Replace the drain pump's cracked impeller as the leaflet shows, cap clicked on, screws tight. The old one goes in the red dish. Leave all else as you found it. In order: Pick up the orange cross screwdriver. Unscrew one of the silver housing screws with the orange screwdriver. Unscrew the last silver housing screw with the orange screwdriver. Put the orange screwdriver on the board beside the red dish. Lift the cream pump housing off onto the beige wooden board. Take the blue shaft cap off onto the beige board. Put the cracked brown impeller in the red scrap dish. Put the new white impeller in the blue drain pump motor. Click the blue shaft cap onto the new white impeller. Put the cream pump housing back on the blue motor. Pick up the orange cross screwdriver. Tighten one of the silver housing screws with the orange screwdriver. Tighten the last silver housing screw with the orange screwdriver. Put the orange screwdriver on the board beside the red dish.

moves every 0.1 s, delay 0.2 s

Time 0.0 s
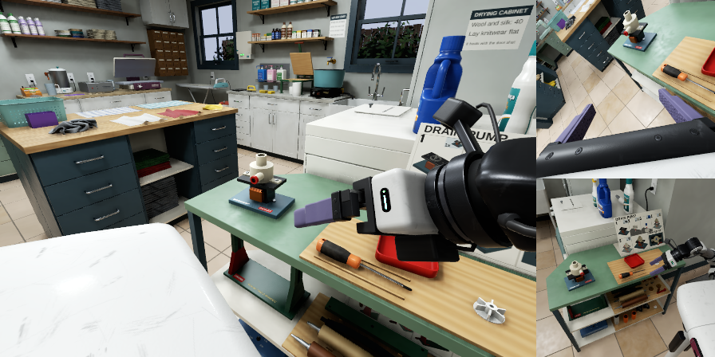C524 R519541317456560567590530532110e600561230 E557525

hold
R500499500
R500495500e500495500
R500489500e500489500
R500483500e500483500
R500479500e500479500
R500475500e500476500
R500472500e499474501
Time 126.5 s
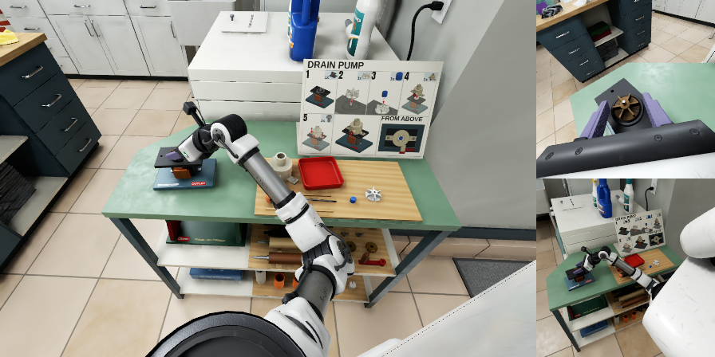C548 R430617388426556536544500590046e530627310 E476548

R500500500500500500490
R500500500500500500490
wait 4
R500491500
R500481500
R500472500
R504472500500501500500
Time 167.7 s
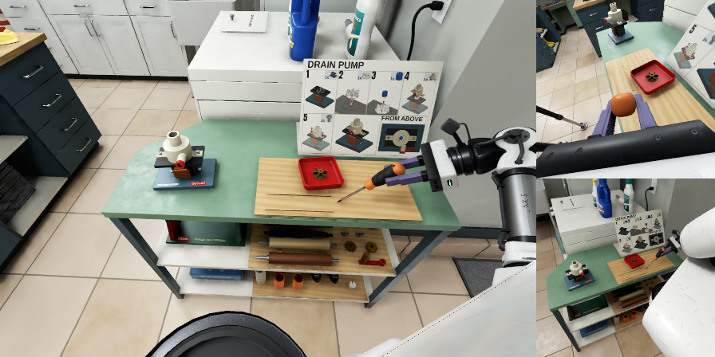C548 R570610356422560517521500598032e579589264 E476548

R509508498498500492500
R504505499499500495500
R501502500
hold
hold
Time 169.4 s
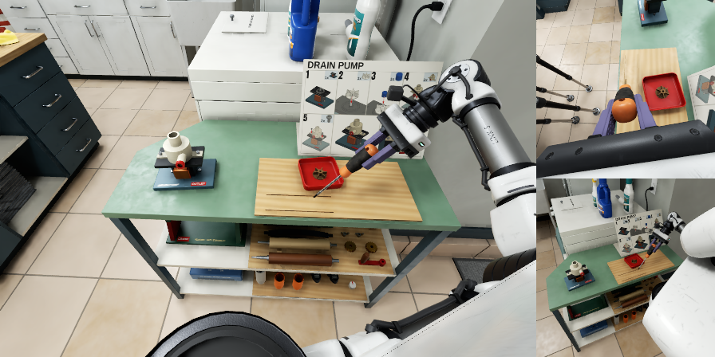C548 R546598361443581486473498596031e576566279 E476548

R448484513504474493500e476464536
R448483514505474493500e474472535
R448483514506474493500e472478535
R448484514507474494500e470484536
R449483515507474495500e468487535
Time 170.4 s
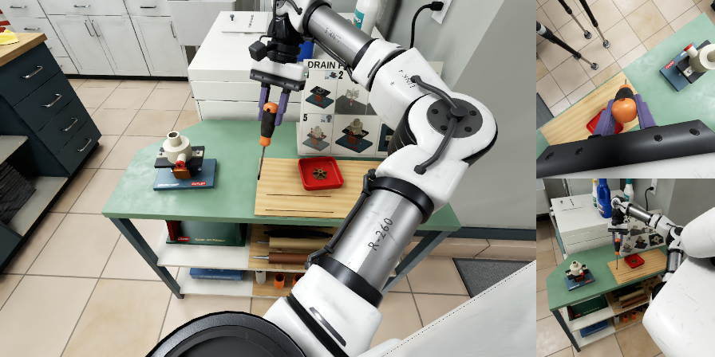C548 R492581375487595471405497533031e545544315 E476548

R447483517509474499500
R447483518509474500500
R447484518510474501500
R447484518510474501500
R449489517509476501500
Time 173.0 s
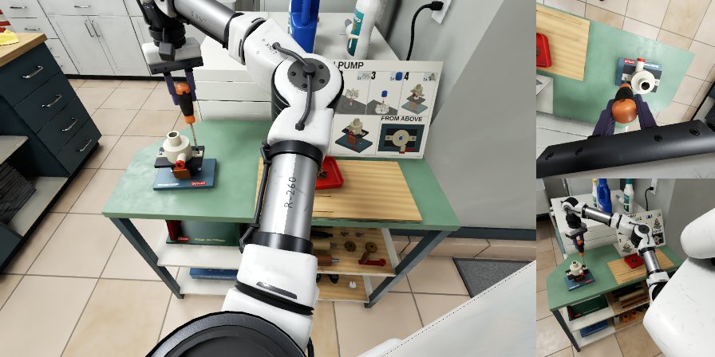C548 R446579390500600499410500456032e511542331 E476548

hold
hold
hold
hold
R500504501501500500490
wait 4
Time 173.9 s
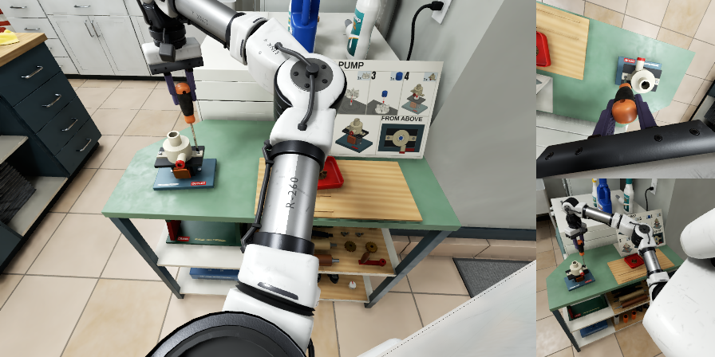C548 R446579390500600500410500456032e511542331 E476548

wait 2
R501504501500523499500
R503504502499546499500
R504504501499558499500
R503504500500559499500
R502504500500559498500
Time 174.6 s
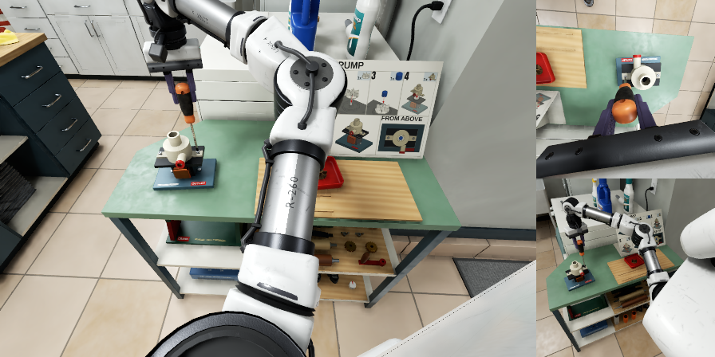C548 R446579390499600499400499495031e512540330 E476548

R502504500499559498500
R502504500499559499500
R502504499500559499500
R501504498500559498500e504497498
R500504498500560498500e502498499
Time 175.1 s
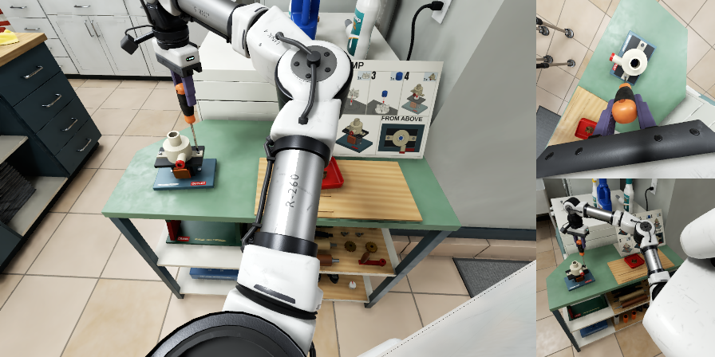C548 R447579390499600499446500584031e513536328 E476548

R500504499499560498500e502501500
R500504499499559499500e502502500
R499504499499559498500e501498498
R498504499500559498500e501502501
R498504500500559498500e500502501
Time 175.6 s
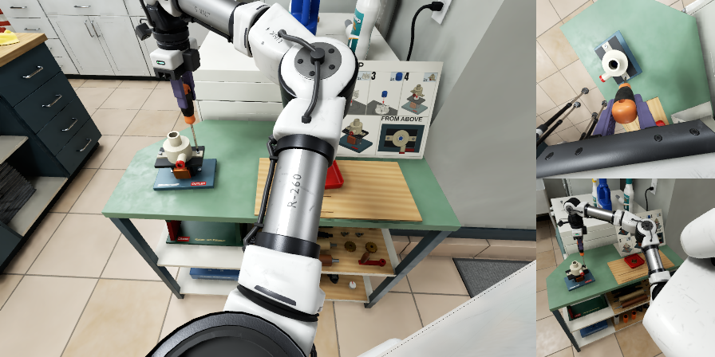C548 R447579388499600499546501589031e513535327 E476548

R498504500499559499500
R498504501499560499500e499502501
R497504501500559498500e499502502
R498504502499559498500e498500501
R498504502499559498500e498502501
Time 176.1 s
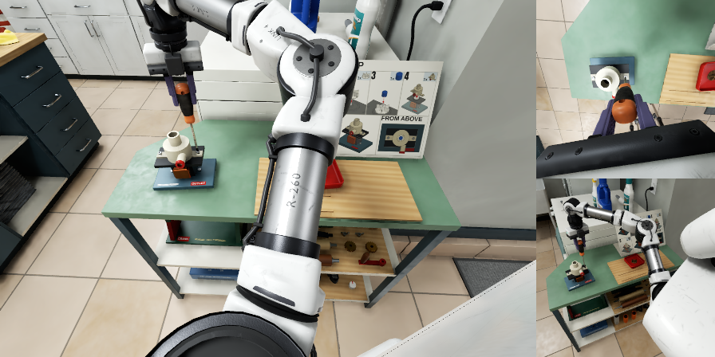C548 R446579388499600499600501504031e513536328 E476548

R498504502500560498500e498501501
R499504503500559498500e498499500
R500504504499559499500e499502501
R500504504499559499500e498502501
R500504503499559498500
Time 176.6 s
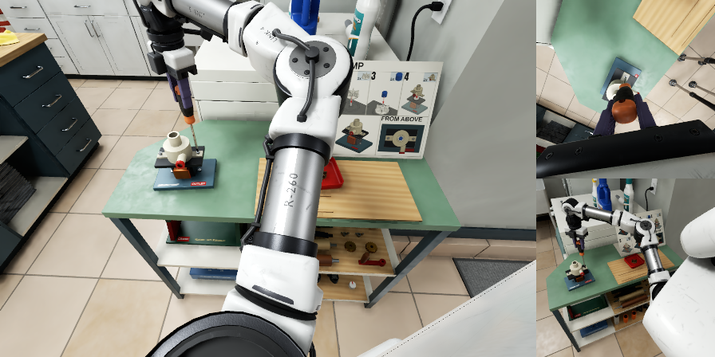C548 R445579389500600499554500416031e512536328 E476548

R500504503500556498500
R500504502500536499500
R500504502500515499500
hold
hold
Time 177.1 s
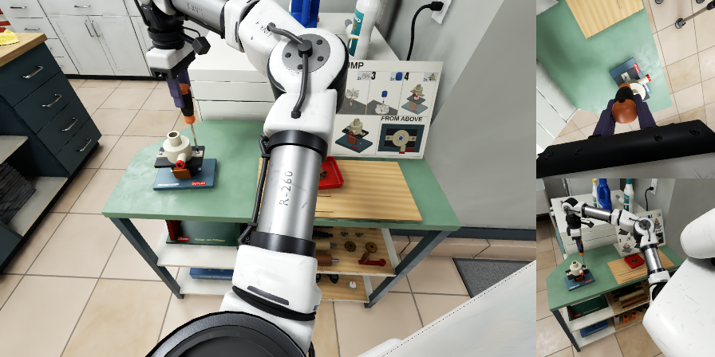C548 R445579389500600499474499404031e510533327 E476548

R501500501
R500497501501496500500
R500497500501475500500
R500498498502452501500
R500500497501440501500
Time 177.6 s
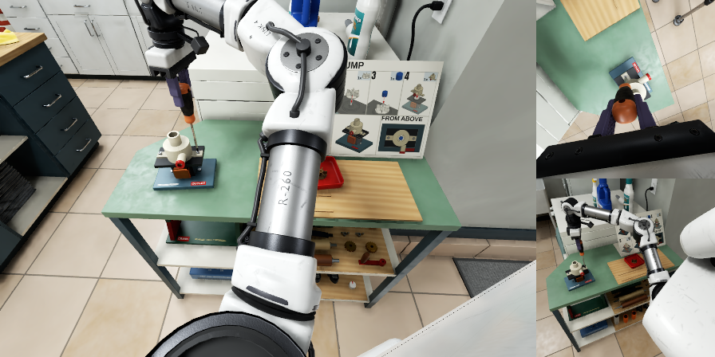C548 R445578390500600499477499403031e510533327 E476548

R501501497501438501500
R501501497501438501500
R502500498501438501500
R502500499501438501500
R502500499501438501500
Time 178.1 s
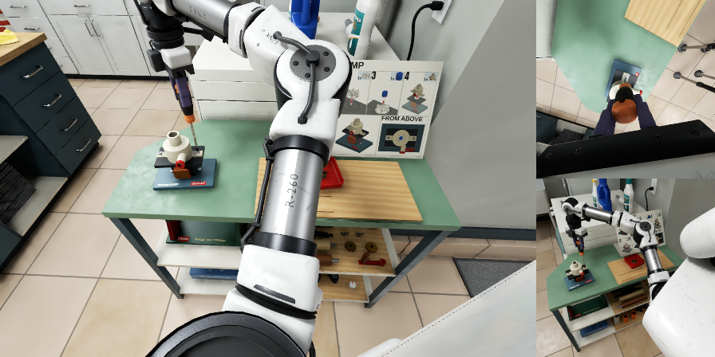C548 R445578388500600500574500433031e513538329 E476548

R503500499501438501500
R503500500501438501500
R503500500501437501500
R503500501501437501500
R502500502501438501500
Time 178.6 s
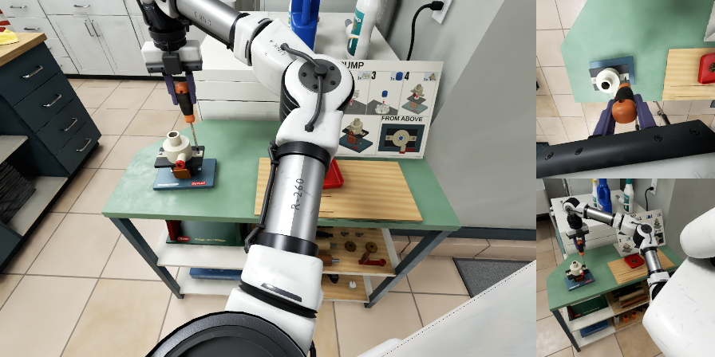C548 R447578388500600500593500537031e514543331 E476548

R502500502501438501500
R501501502501438501500
R501500503501437501500
R500500503501437501500e498496499
R500500503501438501500
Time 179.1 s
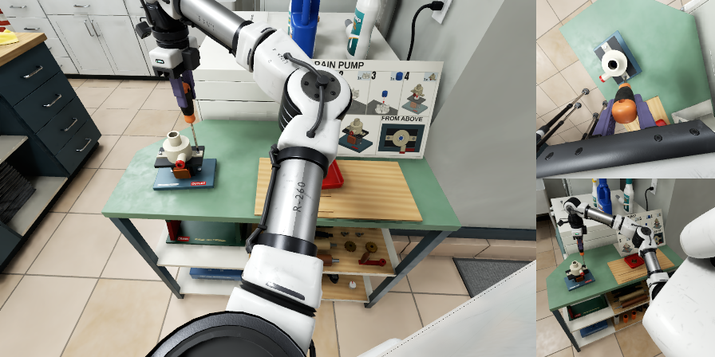C548 R447578389500600499507501600031e513547332 E476548

R500499502502438501500
R499500502501437501500
R498500502501437501500e497499501
R498501502501442500500e497493499
R499503501501463500500
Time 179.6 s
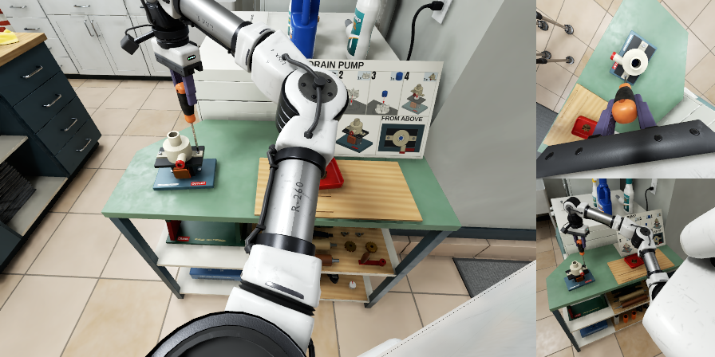C548 R447578390500600499413500549031e512547332 E476548

R500505500501489500500
R501505500500522499500
R502504500500548498500
R502504500499561498500
R502504499499563498500
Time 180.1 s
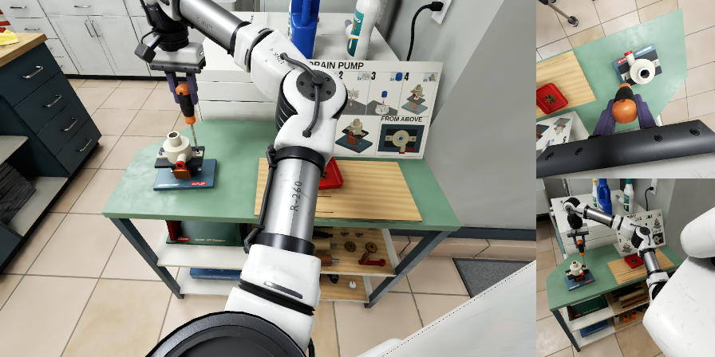C548 R447579390499600500404499529031e513545332 E476548

R502504499500563498500
R501504498500564498500
R501504498500564498500
R500504498500564498500e502495497
R499503499499564498500
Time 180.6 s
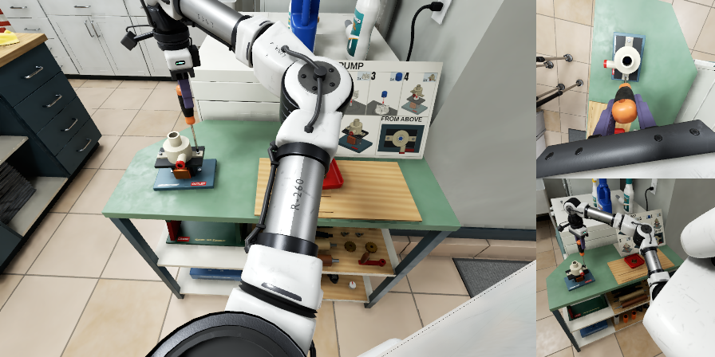C548 R447579389500600499484500599031e514541330 E476548

R499503499499564498500
R498503499500563498500
R498503499500563498500
R498503500500564498500
R497504501500564498500e499498499
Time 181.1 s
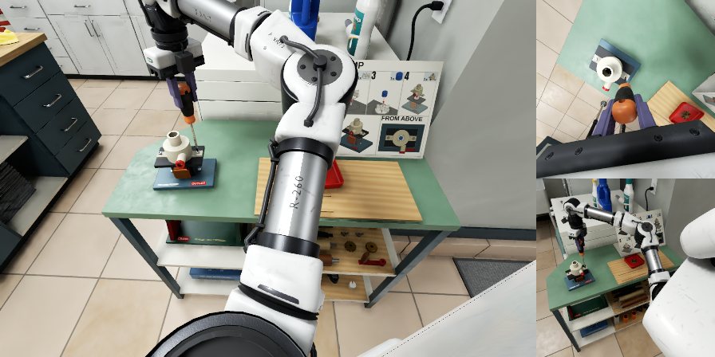C548 R447579388500600500581501558031e513537328 E476548

R497504501500564498500e498501501
R498503502499564499500e497498500
R498503503499564499500e497497499
R498504503500563498500e498502502
R499504503500563498500e498504503
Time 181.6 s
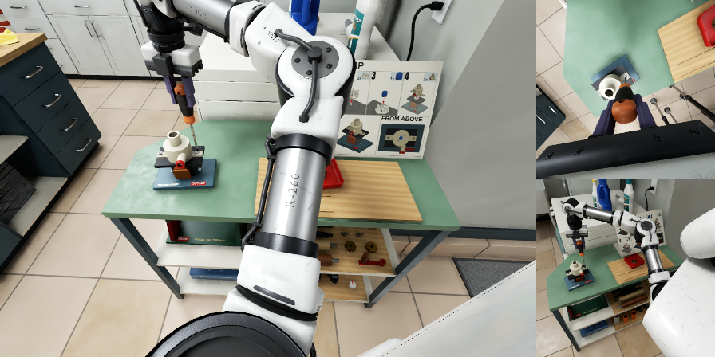C548 R446579388499600499588500452031e512535328 E476548

R500504504500564499500
R500503504499564499500
R500503504500559498500
R500503503500539499500
hold
